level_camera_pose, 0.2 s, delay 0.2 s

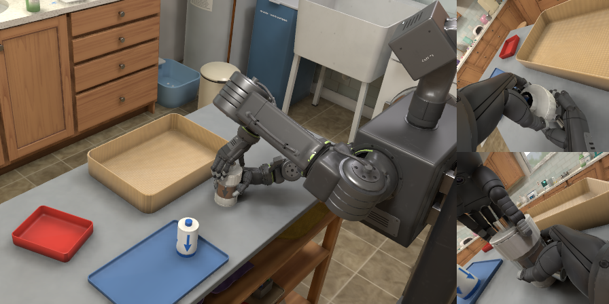R 95 954 1213, -62 28 -73, -76 -1 65, 57, tips 13 5 104, 17 74 105, 3 75 105, -11 76 102, -23 73 92. L 98 894 1220, 13 99 6, 91 -14 38, 66, tips 13 -3 105, 18 -81 106, 3 -81 105, -11 -76 102, -23 -77 91. Base. Camera 1800, 6 56 82, 99 -11 0
R524738553438528427424499565057t500500500i500500500m500500500r500500500l500500500 L525724555513599506591486538066t500500500i500500500m500500500r500500500l500500500 B500500500

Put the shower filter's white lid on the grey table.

R524738553438527427424500565042t503538492i499482499m500490499r500495500l500498500 L524723556506599512543486589051t503462494i499525500m501514499r501505500l500499499
